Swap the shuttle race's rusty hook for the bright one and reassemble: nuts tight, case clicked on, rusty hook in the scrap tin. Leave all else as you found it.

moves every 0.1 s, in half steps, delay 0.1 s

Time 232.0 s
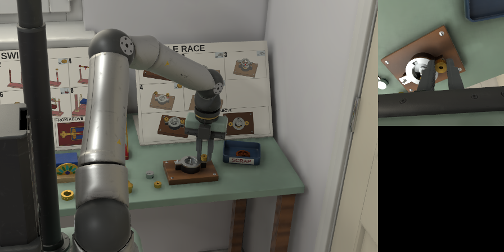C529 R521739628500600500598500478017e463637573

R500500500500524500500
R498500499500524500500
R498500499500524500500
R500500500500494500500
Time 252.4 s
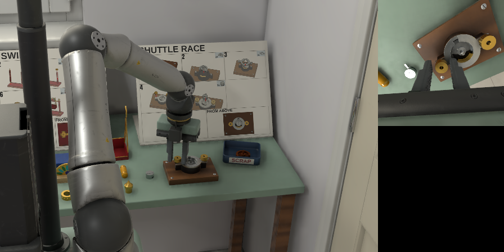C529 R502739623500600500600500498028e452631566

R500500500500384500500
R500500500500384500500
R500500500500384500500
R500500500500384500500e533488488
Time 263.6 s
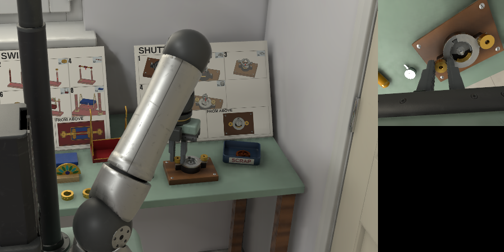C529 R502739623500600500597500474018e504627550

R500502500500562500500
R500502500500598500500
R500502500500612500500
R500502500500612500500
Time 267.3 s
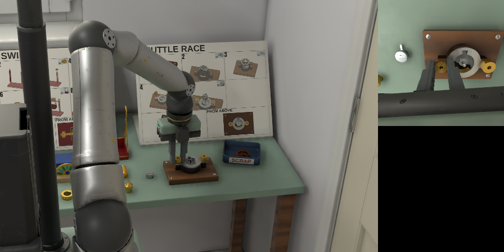C529 R502739623500600500596500528019e454630565

hold
hold
hold
R500500500500536500500
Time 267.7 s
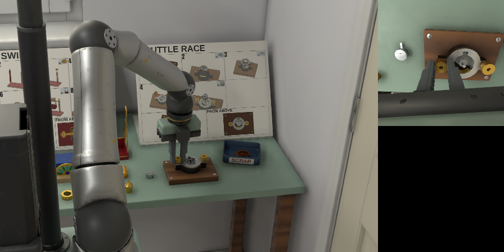C529 R502739623500600500594500534018e455630565

R500500500500568500500
R500500500500550500500
R500500500500518500510
hold
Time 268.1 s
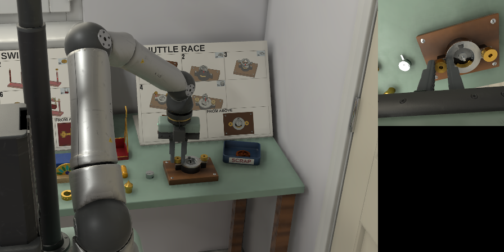C529 R502739623500600501600500501022e452631566

hold
hold
R500498500
R500486500
R496472499502496501500
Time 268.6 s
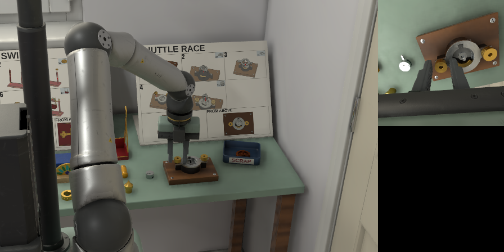C529 R502738623500600500600500501028e452631566

R477468496512482502500
R454472496524468502500
R432490498543472505500
R422508497552486509508
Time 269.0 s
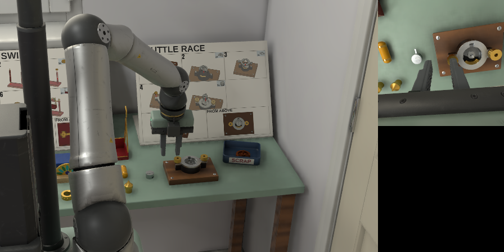C529 R493733623496598519598500519028e454620553

R445512494543494507500
R475514495532498506500e543480471
R488516498525500508500e546490486
R490516497522500505500e553494489
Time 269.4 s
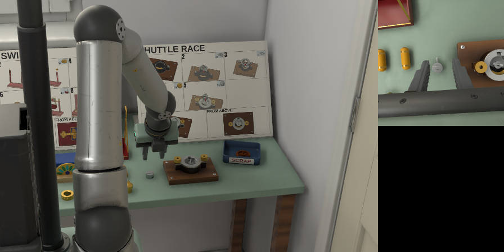C529 R485736622491590543598500521036e461615545

R488514495522500505500
R489516494525500508500
R494516498530500507500
R500512500533500507500
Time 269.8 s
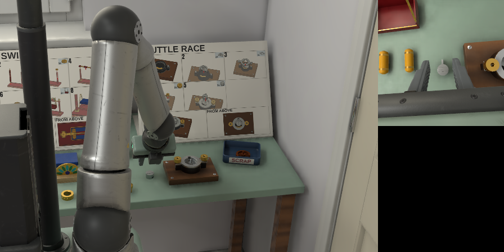C529 R482740621486579560598501521036e469615546

R504506501527500505500
R504502501514500502500
hold
hold
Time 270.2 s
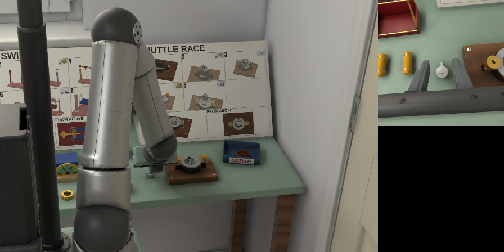C529 R483741621485570570598500521036e469617550

hold
R500514500500502500495
R500528500
R500530500
R502522501
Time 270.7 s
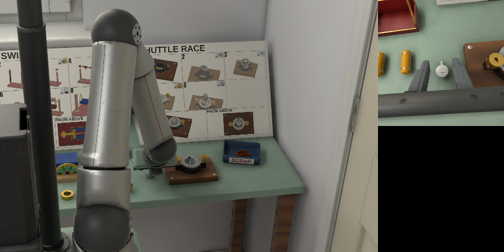C529 R483745621485570570598500520036e468620554

R501512498
hold
R500500500
R499500502500500500469
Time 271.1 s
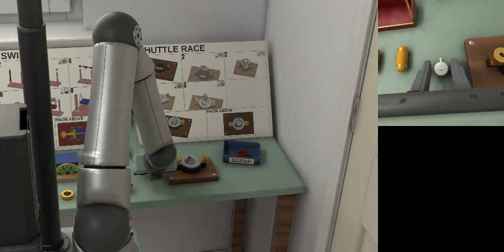C529 R483747621485570570598500520031e468621556

R500500500
hold
hold
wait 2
R500486500
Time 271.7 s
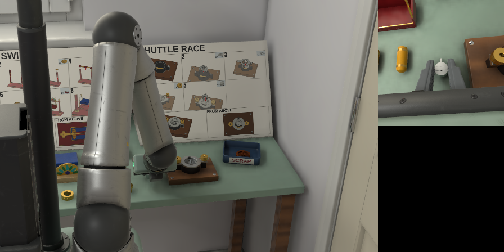C529 R483747621485570570598500521021e468621556

R502468501
R509452502
R520442504e507468448
R545442509
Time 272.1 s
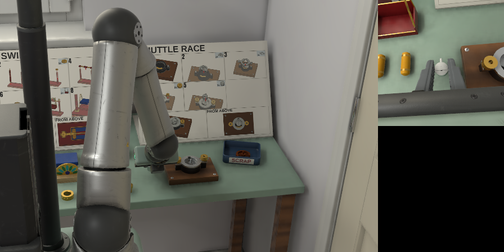C529 R484739621485570570598500520021e469617550

R568452515
R586472519
R586488519
R574500517
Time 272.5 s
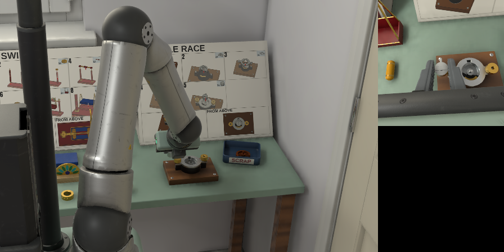C529 R502730625485570570598500521021e477615545

R558504512
R536510507
R517514504
R506510502
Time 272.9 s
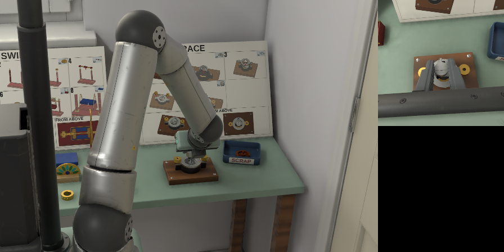C529 R511732627485570570598500521021e481618549

hold
hold
hold
R499508502500498500500
R499514502e497510516
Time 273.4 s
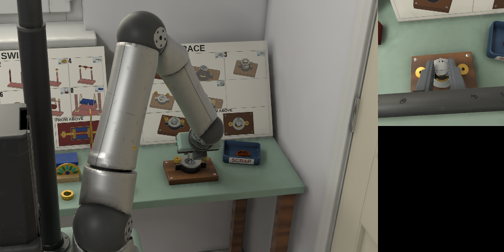C529 R511733627485570570598500521021e482619550

R500516500
R500516500
R500516500
R500512500
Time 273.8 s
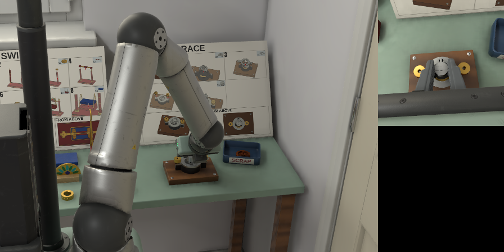C529 R511736627485570570598500521021e482621553

R500506500
hold
hold
R500504500
R500508500
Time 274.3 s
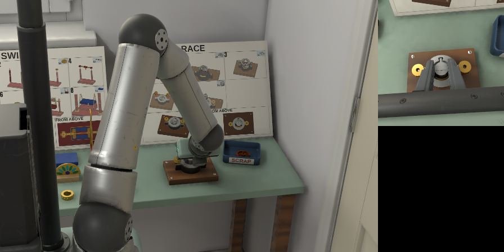C529 R511737627485570570598500521021e482621553

R500512500
R500514500
R500516500
R500514500
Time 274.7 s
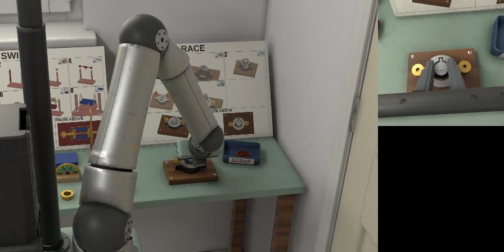C529 R511738627485569571598500521021e482621554

R499508502
R499504502
R499500502
R499496502
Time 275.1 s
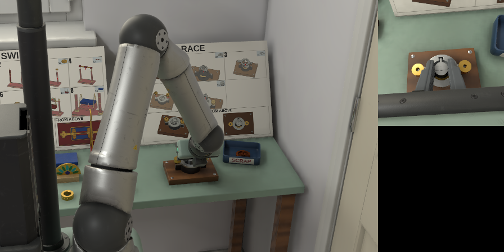C529 R511738627485570570598500521021e482621553

hold
hold
R500500500
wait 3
R500500500500500500510
hold
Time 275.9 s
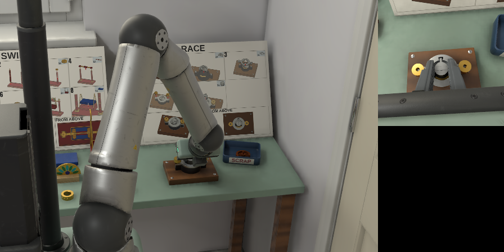C529 R511738627485570570598500521021e482621553

hold
hold
hold
hold
R500494500
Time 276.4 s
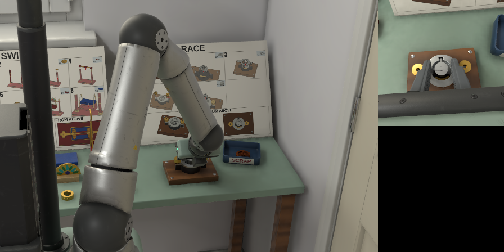C529 R511738627485570570598500521031e482621553

R500478500
R500458500
R501440498
R502428488
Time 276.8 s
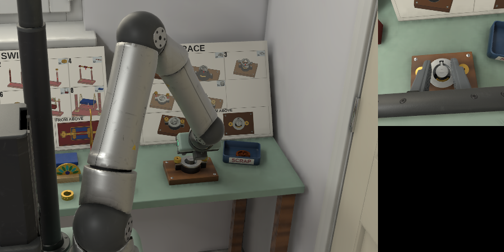C529 R511729627485570570598500521031e480617547

R506422471
R510430456500500500540
R511452449500500500540
R510476451500500500540
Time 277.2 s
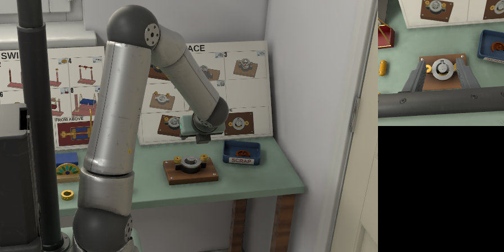C529 R513715620485570570598500521064e478610535

R509490464500500500539
R506498477
hold
R500502497
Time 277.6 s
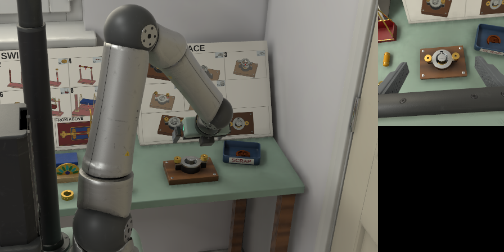C529 R514713613485570570598500521110e478608527

hold
hold
hold
hold
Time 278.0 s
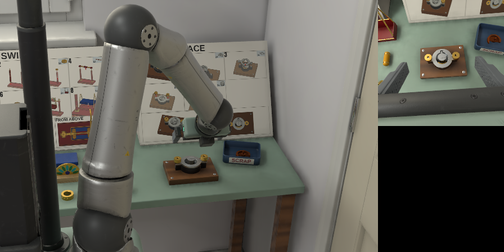C529 R514714613485570570598500521110e478608527

hold
hold
hold
hold
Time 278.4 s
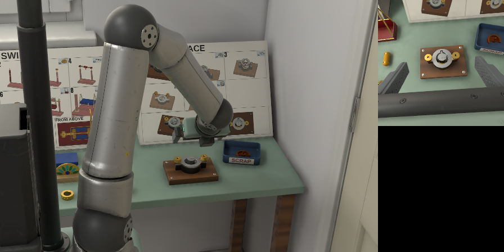C529 R514714613485570570598500521110e478608527

done
